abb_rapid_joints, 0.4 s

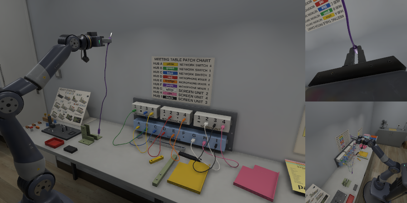R joints 9 -2 50 4 38 -3, 509 -57 670, 99 -11 6, 11 99 0, 12. Torso joints 337. Base. Camera -265 -731 640, 85 45 -29, 47 -89 -1
MoveAbsJ [8.6,-1.7,49.9,4.0,38.3,-3.1], vmax, fine, tool0;
g_MoveTo 12.1;
Set_torso [336.9];
Set_base [0.0,0.0,0.0];

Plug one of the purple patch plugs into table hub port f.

MoveAbsJ [8.7,-1.7,49.9,4.1,38.3,-3.2], vmax, fine, tool0;
g_MoveTo 0.0;
Set_base [1.0,-103.6,0.1];
